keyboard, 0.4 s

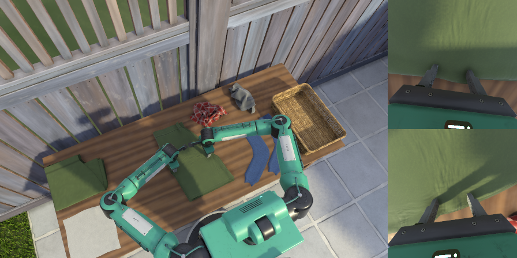R 80 1510 580, -1 100 -1, -43 0 90, 66. L -113 1509 490, -1 100 -1, 43 0 -90, 66. Base. Camera 2326, 1 90 43, 100 -1 0

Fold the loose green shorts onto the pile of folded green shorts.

R> x10 L> f1 x10
